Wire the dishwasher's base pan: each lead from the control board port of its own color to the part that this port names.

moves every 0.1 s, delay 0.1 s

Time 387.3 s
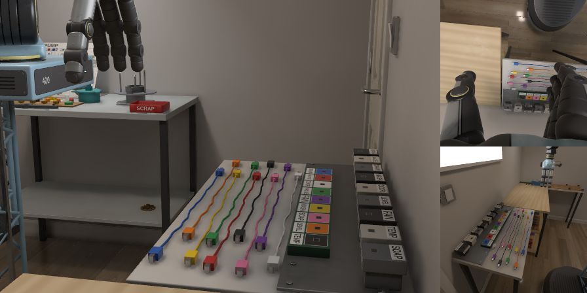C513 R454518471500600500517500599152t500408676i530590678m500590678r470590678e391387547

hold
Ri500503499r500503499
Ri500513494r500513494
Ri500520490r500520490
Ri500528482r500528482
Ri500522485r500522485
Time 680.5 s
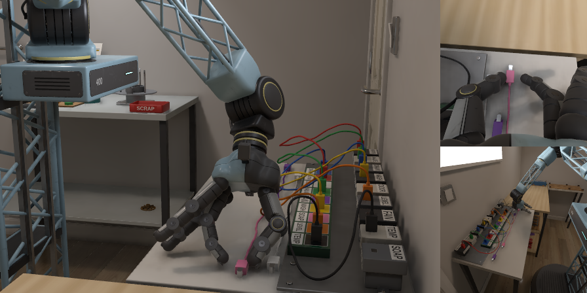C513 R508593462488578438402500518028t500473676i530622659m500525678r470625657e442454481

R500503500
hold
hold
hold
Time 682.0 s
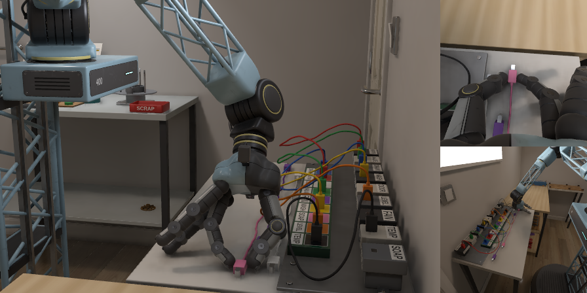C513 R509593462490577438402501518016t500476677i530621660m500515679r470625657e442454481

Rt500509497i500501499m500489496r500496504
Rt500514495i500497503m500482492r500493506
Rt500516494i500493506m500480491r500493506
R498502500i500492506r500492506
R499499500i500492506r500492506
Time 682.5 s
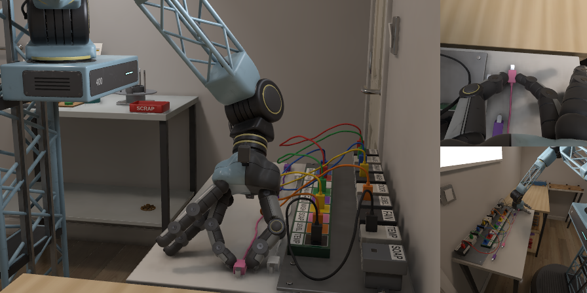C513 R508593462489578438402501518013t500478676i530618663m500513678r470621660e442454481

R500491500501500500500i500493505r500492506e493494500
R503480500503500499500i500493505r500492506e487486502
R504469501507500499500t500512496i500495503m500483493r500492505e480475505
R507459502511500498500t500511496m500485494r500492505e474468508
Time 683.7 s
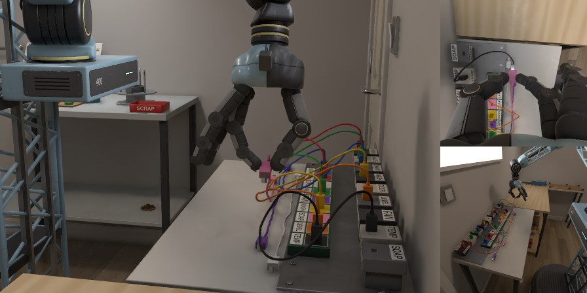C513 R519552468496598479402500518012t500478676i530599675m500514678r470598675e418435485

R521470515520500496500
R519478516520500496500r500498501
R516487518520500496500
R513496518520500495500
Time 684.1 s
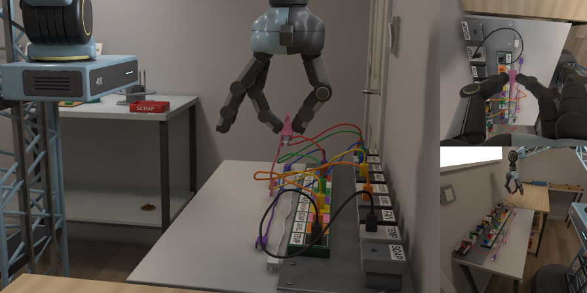C513 R528540475502600505402501519012t500479676i530595676m500514678r470597675e415441481

R511503519519501495500
R510506519519501496500
R510507520519500496500
R510509520519500496500t500513495i500499500m500482492r500499500
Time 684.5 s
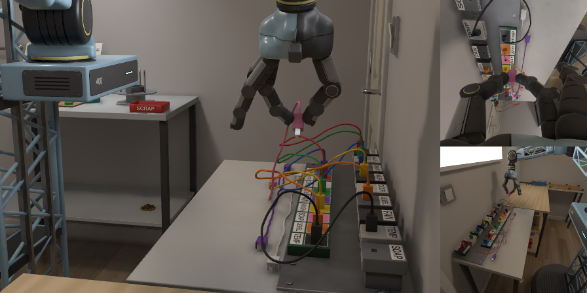C513 R533539483508595532402501520012t500479676i530595676m500514678r470595676e414454475

R510514519518500496500t500514495m500480491
R512521519517501496500
R513531518514501497500t500512496m500483493
R513540516512500497500t500508497m500489495
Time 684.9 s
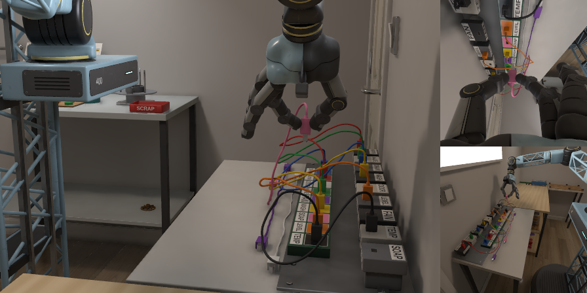C513 R537543491512585552402501520012t500479676i530594677m500514678r470594677e415471470

R513545515510500497500t500507498m500491497
R513548514509500498500m500490496
R511545513507500499500i500501500m500489496r500501500
R510540510505500498500
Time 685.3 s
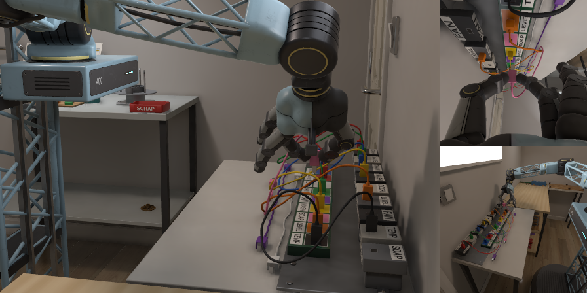C513 R543562498515573567402501520013t500478676i530594677m500515678r470594677e420490467

R506533507503501499500t500508497
R502525503
R501516501
R500510500t500507498m500490496
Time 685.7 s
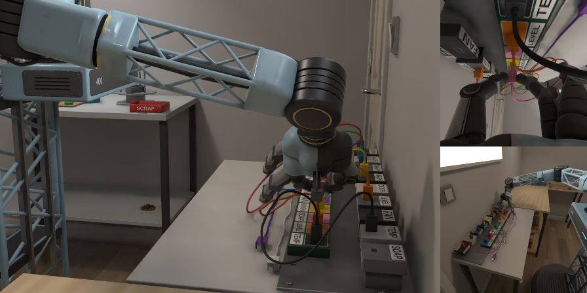C513 R546576501516569571402501521013t500478676i530595676m500515678r470595676e423501467

R500505500
hold
hold
hold
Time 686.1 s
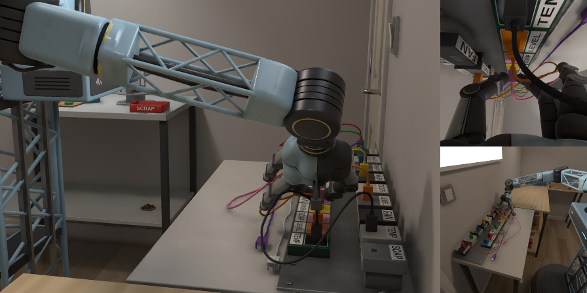C513 R546580501516569570402501521013t500478676i530595676m500515678r470595676e424503467

hold
hold
R500502500
R500504500501500501500
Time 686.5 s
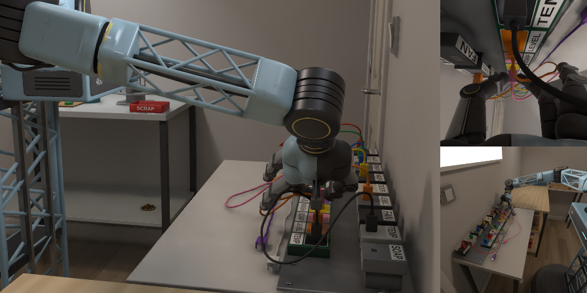C513 R546580501516569570402501521013t500478676i530595676m500515678r470595676e424503467

R501507500501500503500
R501508500501500503500
R501507500
R500505500
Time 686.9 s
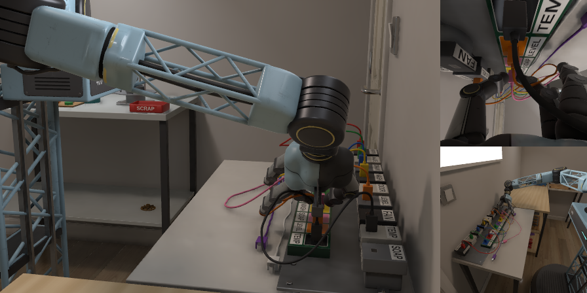C513 R546583501514569571402498521013t500478676i530595676m500515678r470595676e426504468

R500503500
R500503501
hold
hold
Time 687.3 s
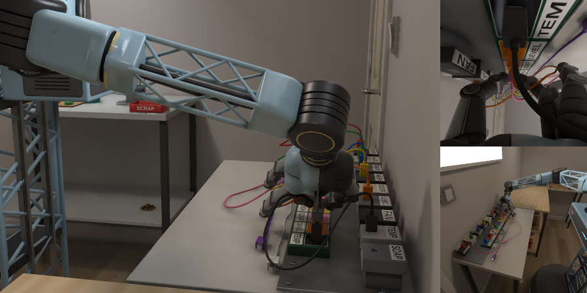C513 R546584501514569571402498521013t500478676i530595676m500515678r470595676e426505468

hold
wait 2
R500501500
R500502500
hold
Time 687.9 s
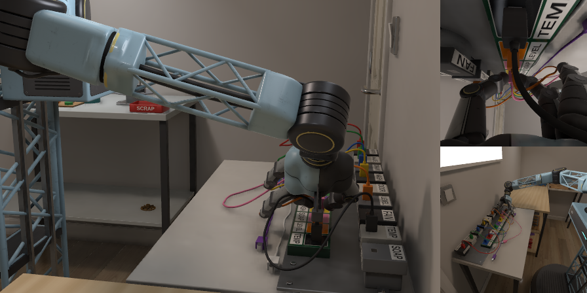C513 R546584501514569571402498521013t500478676i530595676m500515678r470595676e426505468

Rt500508497m500489496
Rt500509497m500487495
Rt500511496m500485494
Rt500512496m500483493
Rt500513495m500481492
Rt500514495m500480491
hold
Rr500499500
Rt500516494m500476489r500500499
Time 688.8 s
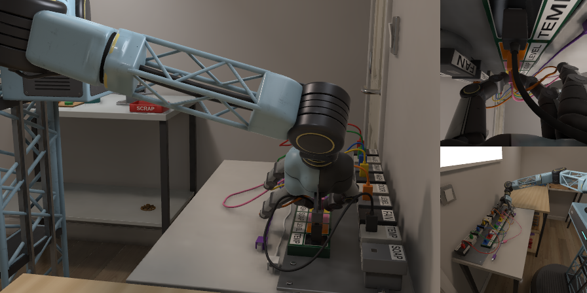C513 R546584501514569571402498521012t500479676i530595676m500514678r470594677e426505468

R500502500t500519492m500471486
R500503500t500520492m500471485r500501500
R500504500
R500505501
R500506501
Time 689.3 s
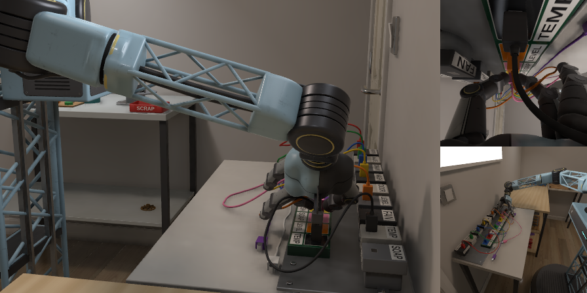C513 R546585501514569571402498521011t500479676i530595676m500514678r470596676e426506468

R500506501
hold
R500504501
hold
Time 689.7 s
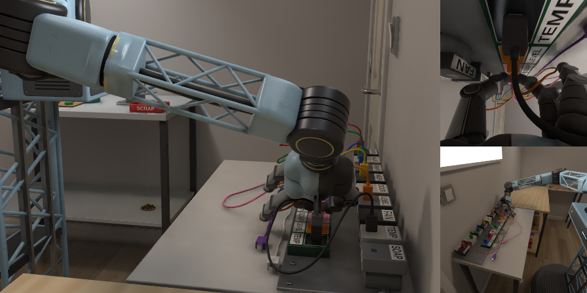C513 R546586501514569571402498521011t500479676i530595676m500514678r470595676e426506468

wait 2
Rt500518493i500502498m500474487r500502499
Rt500509496i500514492m500487494r500514492
Rt500500499i500520489m500502499r500517490
Rt500496500i500522486m500508500r500522485
Ri500517488m500508500r500516489
Rt500496501i500510491m500507501r500513490
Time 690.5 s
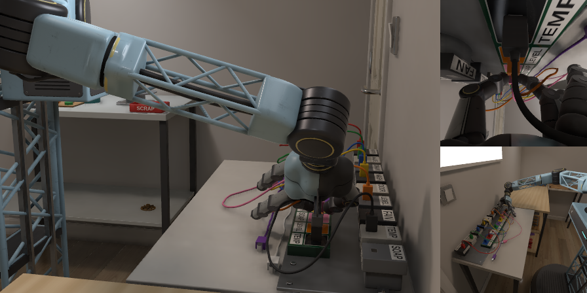C513 R546586501514569571402498521016t500478675i530615666m500517677r470611667e426507468

Rt500498500i500509492m500503500r500508494
Rt500499500i500505496
R500499500499500500500m500499500
R500498501496500500500t500501500i500503497
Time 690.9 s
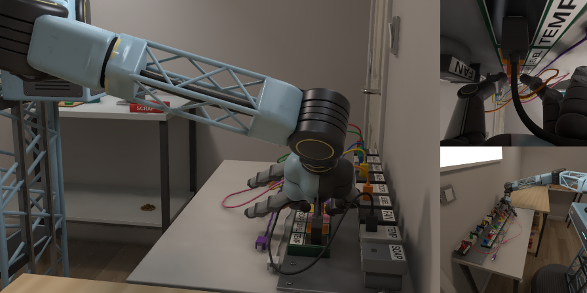C513 R546587501514569571402498521025t500475676i530622660m500523678r470625657e426507468

R501497502492499501500
R501497504488499501500
R502497503487500501500
R501497503490500500500
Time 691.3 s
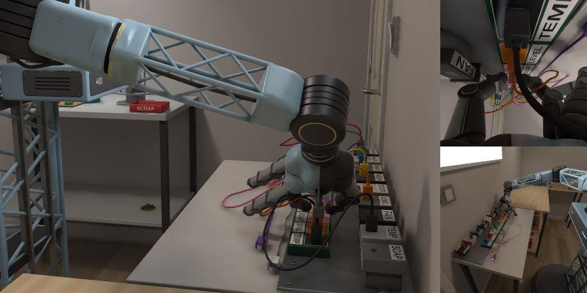C513 R546586502513576564402499521023t500476676i530624657m500522678r470625657e427500468

R501498501494500500500
R500499501497500500500
hold
hold
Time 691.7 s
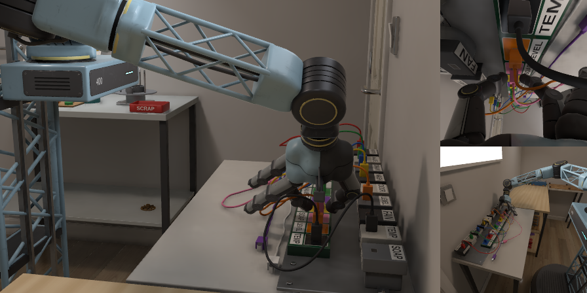C513 R547585502513582556402501521023t500476676i530625657m500522678r470625657e428493468

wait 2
R500500500t500503500m500497500
Rt500505500m500495500
hold
Rt500505500m500495500
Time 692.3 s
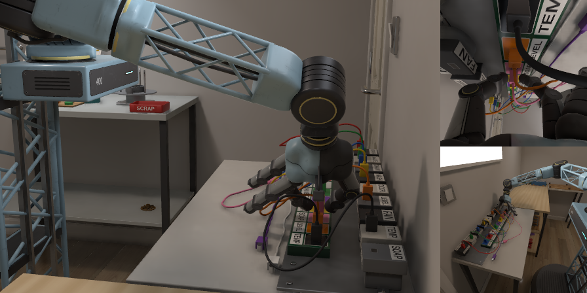C513 R547585502513582556402501521019t500478676i530625657m500520678r470625657e428493468

Rt500501500m500499500
Rt500512495i500496503m500481492r500498502
Rt500524489i500493506m500464481r500494505
Rt500532483i500493506m500453470r500491508
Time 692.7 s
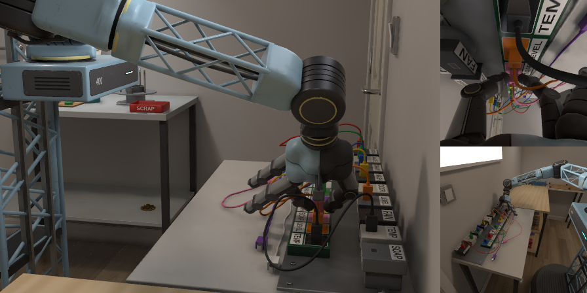C513 R547585502513582556402501521014t500480676i530624657m500518678r470625657e428493468

R500500500i500492506m500454471r500492507
R500502500i500492506r500492506
R500504501i500492506r500492506
R501507502i500492505r500493505
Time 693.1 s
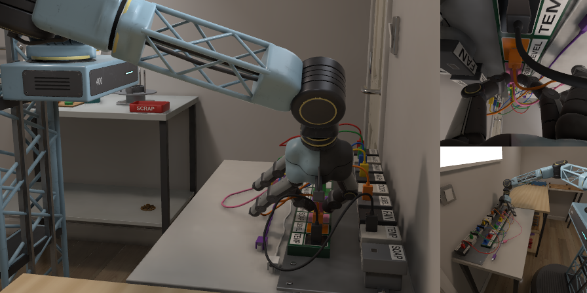C513 R547585502513582556402501521011t500483675i530615665m500517677r470615665e428493468

R501510502i500492505
R500513502i500492505m500454472
R500514503i500492505
R500515503i500492504
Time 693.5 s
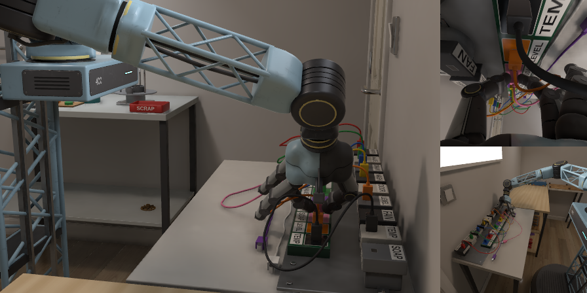C513 R547586503513582556402502521010t500483674i530605671m500517677r470607671e428494468

R501514503
hold
Ri500496501
R500511504
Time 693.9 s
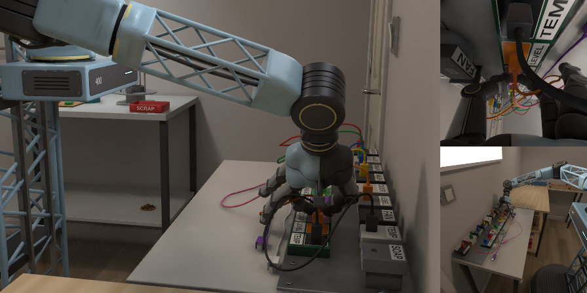C513 R547587502513582556402501521010t500483674i530597675m500517677r470606671e428495468

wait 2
R500509503
R500507503
R500503502
R500500501
R500500501
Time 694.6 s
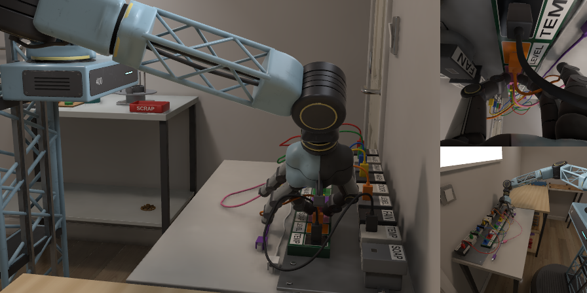C513 R547587502513582556402501521011t500483674i530594676m500516677r470606671e428494468

R500499501
hold
hold
hold
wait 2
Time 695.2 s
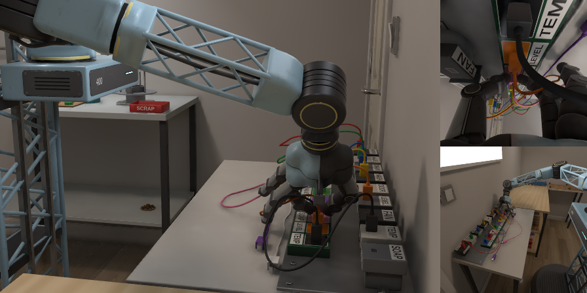C513 R547587502513582556402501521011t500483675i530594676m500516677r470606671e428494468

R500499500t500527487i500503499m500459476r500504497
Rt500513494i500515493m500476489r500510493
Rt500497500i500524486m500499499r500517487
Rt500491501i500521487m500508501
Rt500491501i500516489m500509501r500509492
Rt500491501i500510492m500509501r500505495
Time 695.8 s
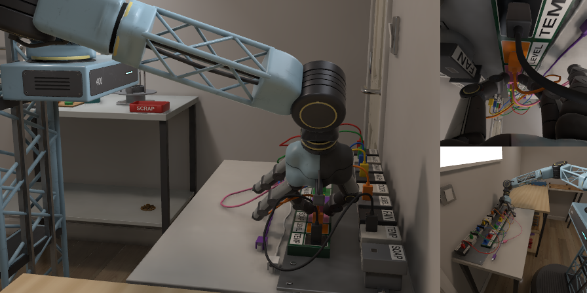C513 R547587502513582556402501521016t500479675i530614665m500519677r470619662e428494468

Rt500496500i500506495m500504500
Rt500499500m500501500
R500499499t500501500i500504496m500499500
R500497498
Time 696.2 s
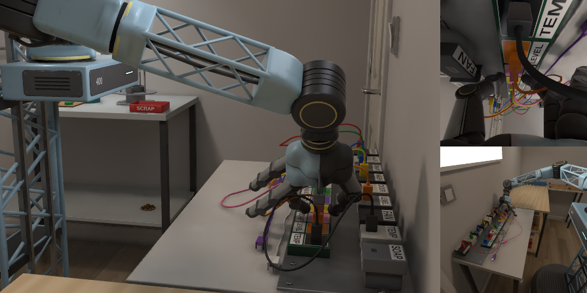C513 R547587502513582556402501521031t500472676i530622660m500526678r470624657e428494468

R499492496m500499500
R498486494
R498478491
R498471490
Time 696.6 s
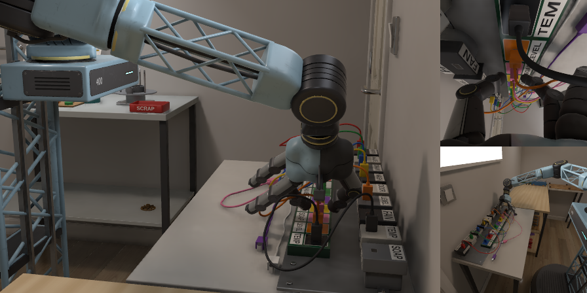C513 R547584501513582555402501521029t500473676i530622660m500525678r470624657e427492468

R498463491
R497457495
R497453502
R496450510
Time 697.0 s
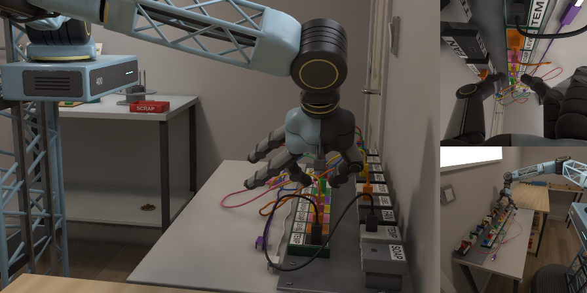C513 R546569497513582555402501521029t500473676i530622660m500525678r470624657e425484469

R493452519499499501500
R490457528
R488466536
R486476542500500500500
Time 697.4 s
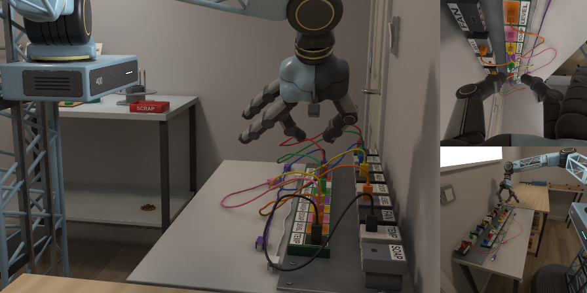C513 R543550504512583554402501520029t500473676i530622660m500525678r470624657e421471470

R484486547499500500500
R483493552
R482498554500499501500
R482500554500499501500
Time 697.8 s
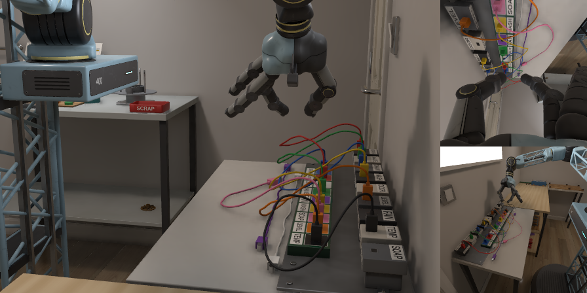C513 R536542523512584553402501521029t500473676i530622660m500525678r470624657e415460473

R482500554500499500500e498487505
R482499554500499500500e500488505
R482502552500499500500
R484509550500499500500
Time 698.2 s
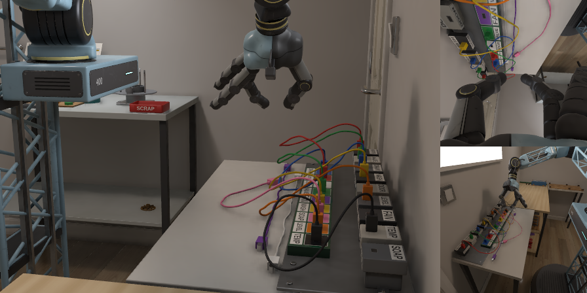C513 R529542546511585552402501520029t500473676i530622660m500525678r470624657e415454475

R485519546499499500500
R487528540
R488536536
R489543533500500500500
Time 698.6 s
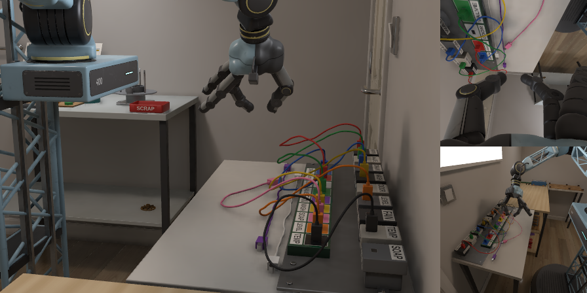C513 R522549565511586551402501519029t500473676i530622660m500525678r470624657e420449478

R490546531499500500500
R491546531
R493545528498500500500
R498543524
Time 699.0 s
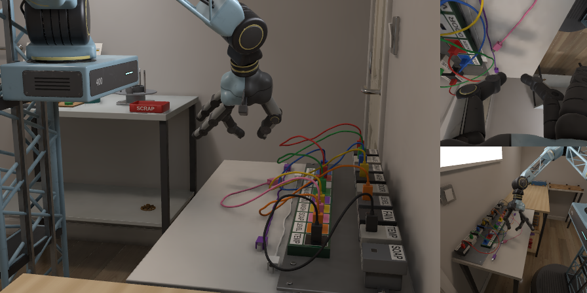C513 R518566577511586550402501518029t500473676i530622660m500525678r470624657e434451480

R507536517
R519527508499500500500
R527517500
R532508496
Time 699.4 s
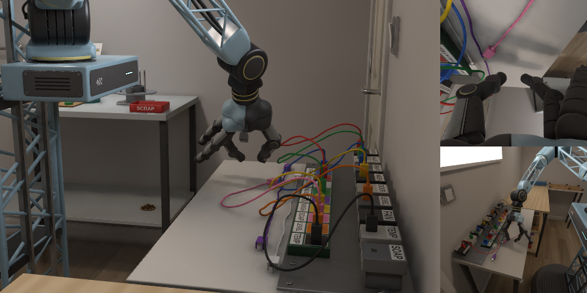C513 R521583586511586549402502518029t500473676i530622660m500525678r470624657e451454484

R528502495
R520500496
R511500498
R505500499
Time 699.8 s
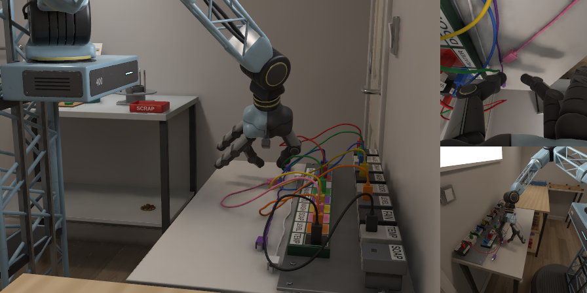C513 R531586584510587549402501518029t500473676i530622660m500525678r470624657e456460484

hold
hold
hold
hold
R499496500
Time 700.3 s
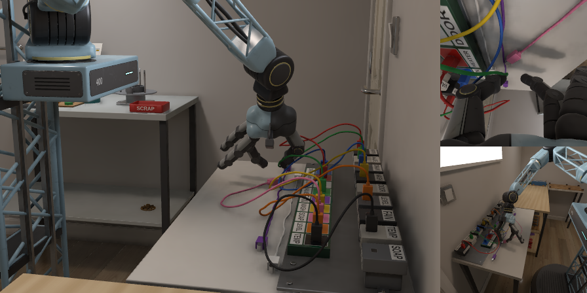C513 R533586584511587549402502518029t500473676i530622660m500525678r470624657e457461484

R499492500
R498486501500501500500
R497482501500502500500
R494481500500505500500
